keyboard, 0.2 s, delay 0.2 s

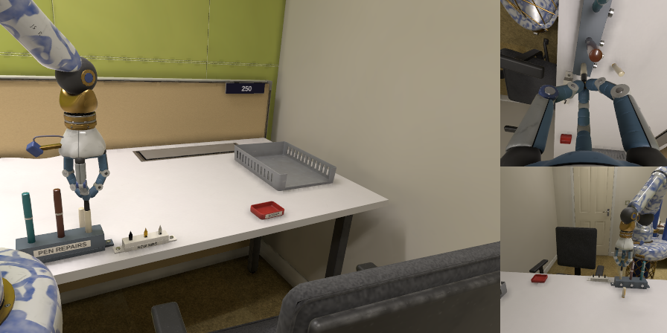R -327 354 736, 1 100 2, -22 -2 97, 3, tips 0 -8 146, 11 6 146, -7 4 146. Base. Camera 495, 3 34 94, 100 -9 0

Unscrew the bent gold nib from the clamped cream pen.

> q23 x3
